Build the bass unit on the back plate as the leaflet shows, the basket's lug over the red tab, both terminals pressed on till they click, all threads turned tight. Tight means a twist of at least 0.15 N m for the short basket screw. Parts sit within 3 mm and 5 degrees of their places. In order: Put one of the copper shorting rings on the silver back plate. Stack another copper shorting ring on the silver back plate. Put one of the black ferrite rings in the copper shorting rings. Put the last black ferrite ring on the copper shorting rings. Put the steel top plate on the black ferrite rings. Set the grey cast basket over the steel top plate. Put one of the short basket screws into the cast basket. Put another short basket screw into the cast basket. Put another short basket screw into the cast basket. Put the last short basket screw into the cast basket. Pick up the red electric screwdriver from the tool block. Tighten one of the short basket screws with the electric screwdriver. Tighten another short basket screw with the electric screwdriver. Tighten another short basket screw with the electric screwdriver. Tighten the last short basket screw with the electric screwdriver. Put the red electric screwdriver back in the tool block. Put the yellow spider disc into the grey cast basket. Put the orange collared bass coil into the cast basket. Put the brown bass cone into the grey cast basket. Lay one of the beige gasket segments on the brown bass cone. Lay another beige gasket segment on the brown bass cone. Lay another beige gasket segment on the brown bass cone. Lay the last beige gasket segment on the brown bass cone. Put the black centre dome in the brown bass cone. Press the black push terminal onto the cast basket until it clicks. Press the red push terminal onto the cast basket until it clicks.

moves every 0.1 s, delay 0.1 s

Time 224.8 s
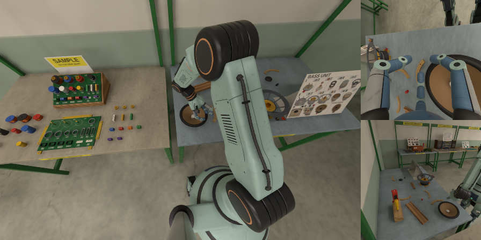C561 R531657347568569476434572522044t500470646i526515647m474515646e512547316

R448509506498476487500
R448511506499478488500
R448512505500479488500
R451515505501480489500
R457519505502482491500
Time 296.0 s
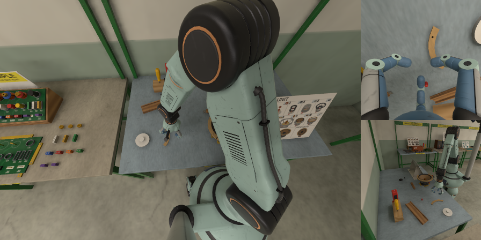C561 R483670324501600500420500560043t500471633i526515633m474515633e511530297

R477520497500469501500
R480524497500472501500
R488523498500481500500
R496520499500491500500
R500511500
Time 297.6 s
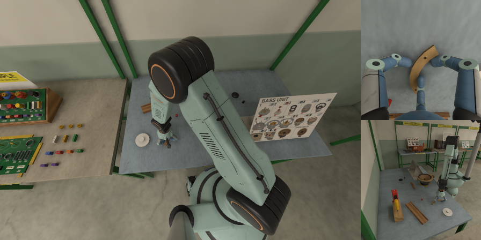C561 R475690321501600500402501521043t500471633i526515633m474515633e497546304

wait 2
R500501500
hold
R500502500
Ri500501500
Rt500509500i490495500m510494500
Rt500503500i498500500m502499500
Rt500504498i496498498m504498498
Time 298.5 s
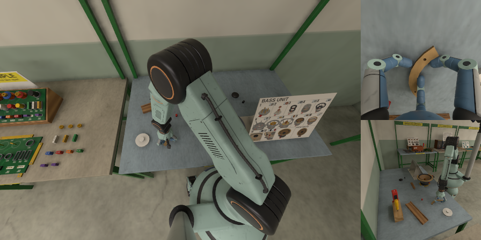C561 R475691321500600500402500521035t500475633i522513632m478513632e497546304

Rt500504498i497498498m503498498
hold
hold
Ri498498499m502498499
Rt500503499i498498499m502498499
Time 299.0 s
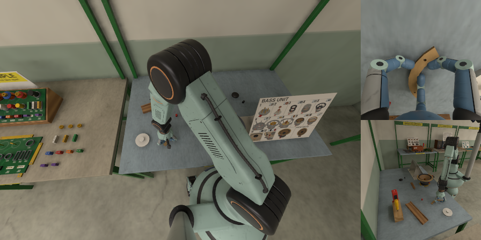C561 R475691321501600500402500521028t500478631i519512631m481511631e497546304

hold
R500496500i498498499m502498499
R500489500t500504499i498498499m502498499
R503481500
R508473501
R519468501
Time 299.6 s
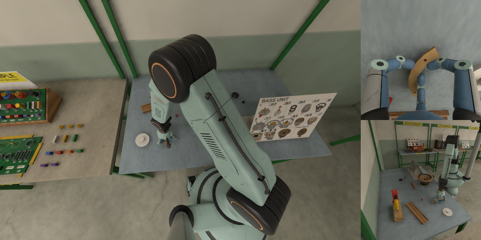C561 R475687321500600500402500521027t500478632i518512630m482511631e499543302

R533468501
R543471503
R547474504
R549476506
R549478510499501500500
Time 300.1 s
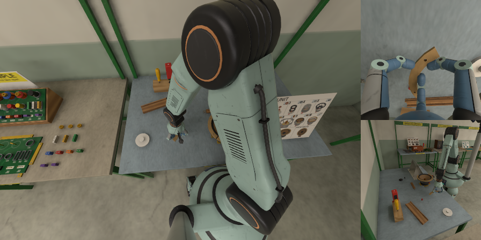C561 R496669322500600501402500521026t500478632i518512630m483511631e520525296

R549480514
R550482518500501499500
R550484518
R551486516
R552488513
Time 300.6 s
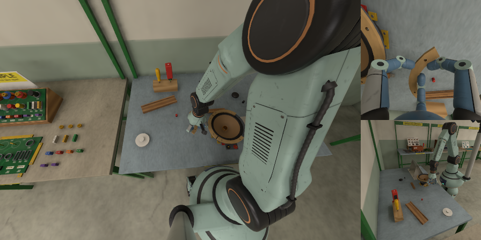C561 R523659330499600500403499522026t500478632i518512630m483511631e538518293

R553489510500501499500
R554489507
R555490504
R555492500
R555494497500501499500
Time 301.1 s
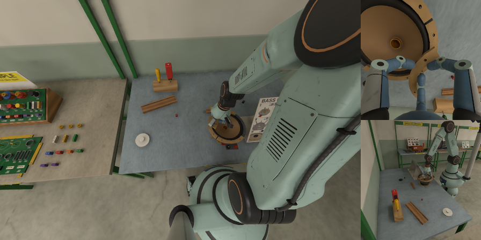C561 R553653334499600500403499523026t500478632i518512630m483511631e552516289

R554496493
R553498490
R548502488
R539507487
R527512490
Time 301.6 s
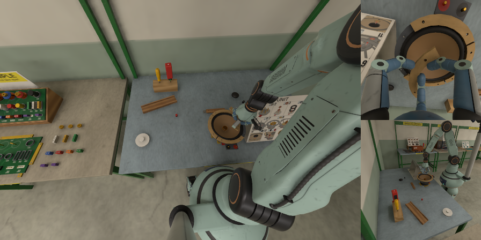C561 R580652329499600500403499524026t500478632i518512630m483511631e563516287

R515516495
R506514499
hold
hold
hold
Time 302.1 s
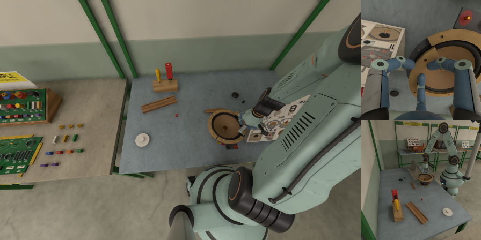C561 R586658327500600500403500524026t500478632i518512630m483511631e566519291

hold
R506506499
R510511498501500500500
R509510498
R505507499501500500500
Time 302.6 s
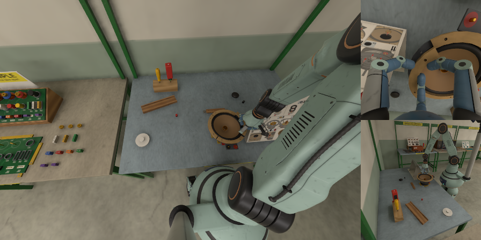C561 R589661326500600501403500524026t500478632i518512630m483511631e569520293

hold
R500501500
hold
hold
R500501500
R500503500
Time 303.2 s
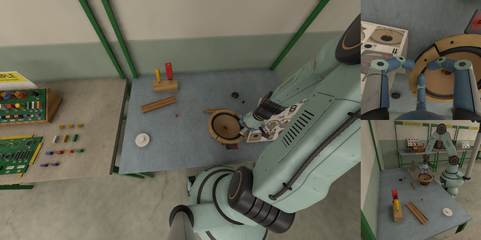C561 R589662326500600501403500524026t500478632i518512630m483511631e570521294

R500504500
R500504500
R500505500
R500505500
R500503500
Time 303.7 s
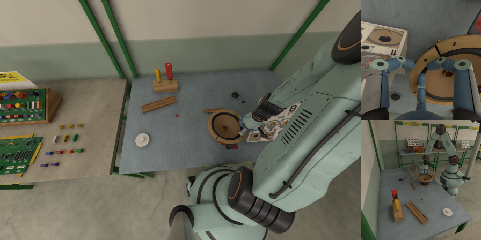C561 R589664326500600501403500524026t500478632i517511630m483511630e571522296

R500500500
hold
R500500500
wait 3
Rt500503499i499498500m501498500
Rt500499500i502500501m498500501
Rt500496500i505501502m495502502
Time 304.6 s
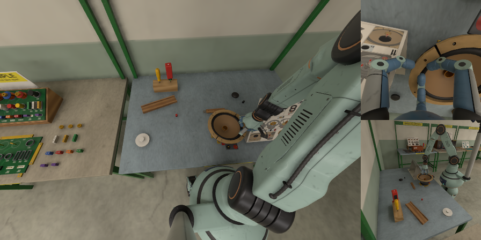C561 R589664326500600501403500524026t500478632i517511630m483511630e571522296

Rt500495500i506502502m494502502
Rt500496500i506502502m493502502
Ri506502502m494502502
Ri505502502m495502502
Ri505502502m495502502
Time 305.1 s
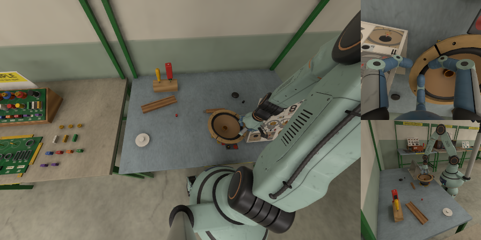C561 R589664326500600502403500524036t500473632i522513631m478513632e570522295

Ri505502503
Rm496502502
Ri504502503
Rm498501502
hold
R499497501i504502503m499501502
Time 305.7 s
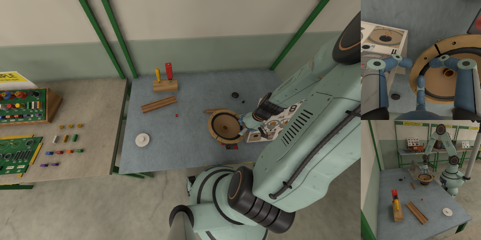C561 R590664327500600502403499524039t500472632i524513632m475514632e570522295

R497489502
R490484508i500500501m501500500
R480483517i497499499m502499499
R472486525i497499498
R469489529
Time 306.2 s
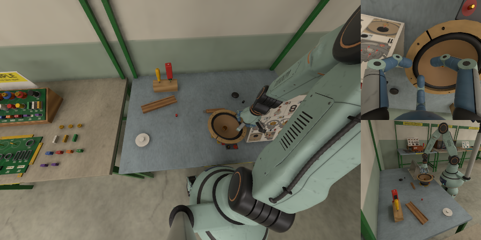C561 R582656333500600501403500524040t500472632i525514634m476514633e564519292

R471492527i499499499
R479495520
R488497511
R495499504
hold
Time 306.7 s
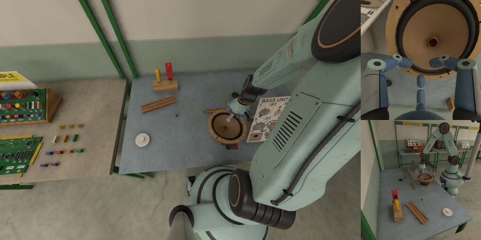C561 R572654342500600501403500524039t500472632i524513633m476514633e558519294

hold
Rt500498502i501501502m499501502
Rt500488509i511507510m489507510
Rt500470515i529517515m471517515
Rt500458513i539523512m461522512
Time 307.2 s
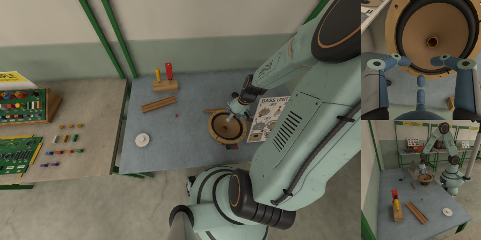C561 R572654342500600501403500524064t500460642i535520643m465520643e559519294

Rt500463506i535520504m465520504
Rt500475500i522513499m478512499
Rt500487497m490506498
hold
Rt500496499
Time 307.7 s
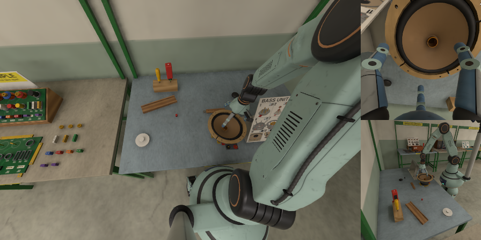C561 R572654342500600501403500524142t500420647i571541647m429541647e559519294

Rt500498500
hold
R499499506t500513500i490494500m510494500
R499497515
R499495526t500511499i491495499m509495499
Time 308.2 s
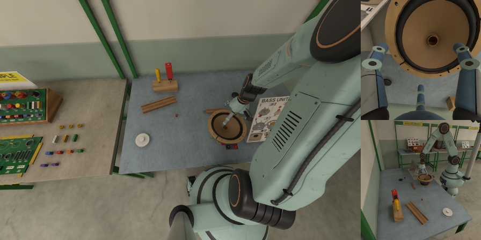C561 R571653345500600501403500524129t500427647i563536648m437536648e558520296

R500493538t500507499i492495499m508495499
R503495546500499500500t500506500i491495500m509495500
R507498548t500505500i490494500m510494500
R512502548500499500500t500506500i490494500m510494500
R517507546t500507500i490494500m510494500
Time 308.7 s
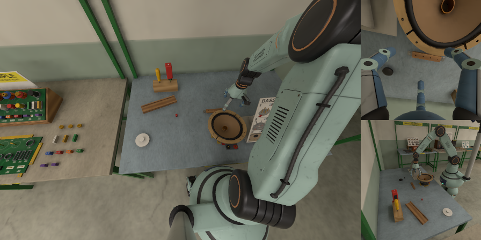C561 R574651369500600501403500523103t500437647i550529647m450529647e560529308

R522513543501499500500t500508500i490494500m510494500
R526517540501498500500t500508500i491495500m509495500
R528519538t500508500i496498500m504498500
R530520536501499499500t500508500i497498500m503498500
R530521535501499499500t500508500i498499500m502499500
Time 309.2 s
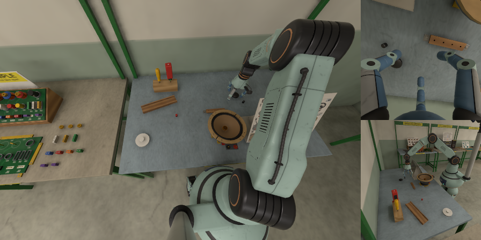C561 R588660391500600500402500520079t500449647i540523647m460523647e568547323

R531522534t500502500i495497499m505497499
R531522533500499500500t500509499i485491497m515492497
R530521532t500503500i497498500m503498500
R526519529i504502501m496502501
R521516524
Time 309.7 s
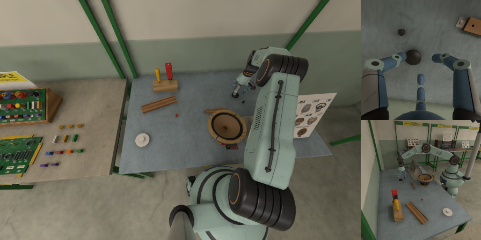C561 R603671409500600499402500519064t500457646i533519646m467519646e577575333

R514513515501499499500
R506513506i502501500m498501500
R501510502
R500505500
hold
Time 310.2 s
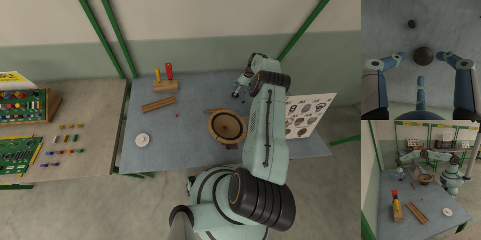C561 R607677413500600500402500518072t500456647i538522647m462522647e580587335

R500500500
hold
R498504500
R496510499
R496515498
R498516499
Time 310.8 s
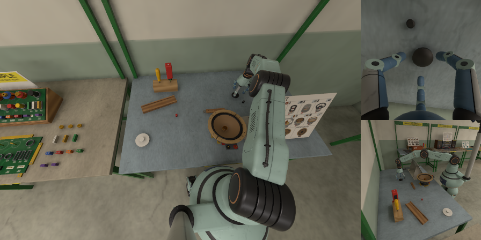C561 R606680412500600500402500518072t500456647i538522647m462522647e579588335

R499514500
R500511500
R500506500
hold
R500501500
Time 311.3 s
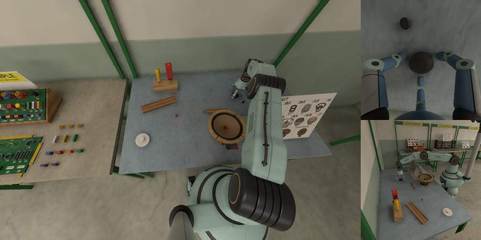C561 R606685412500600500402500518072t500456647i538522647m462522647e579591336

Rt500505500i495498500m505497500
hold
Rt500505500i495497500
Rt500505500i495497500m505497500
Rt500505500i495497500m505497500
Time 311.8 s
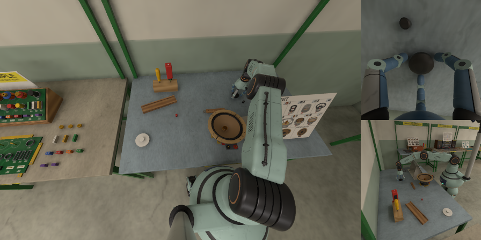C561 R606686412500600500402500518062t500461647i534520647m466519647e579591336

Rt500505500i495497500m505497500
Rt500505500i495497500m505497500
Rt500501499i498499499m502499499
Rt500504499i494496498m506497498
Rt500505498i492495497m508496497
hold
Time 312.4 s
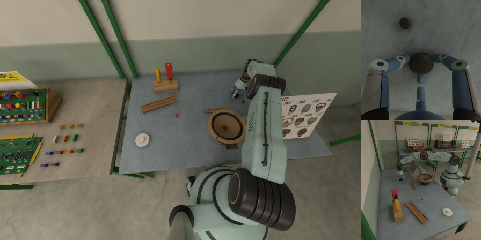C561 R606686412500600500402500518052t500466646i529517647m471517647e579591336

Ri493496498m507496498
Rt500505499
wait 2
R498495498
R496489495
R489485487
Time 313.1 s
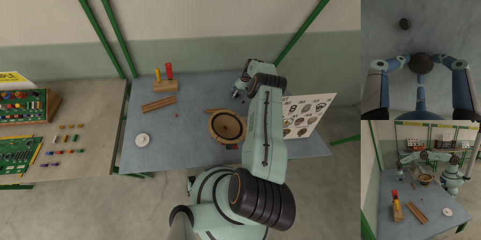C561 R605683411501600500402501518051t500466646i529517646m471517646e579587335

R482483477
R476479469
R473475465
R473473464
R474473463
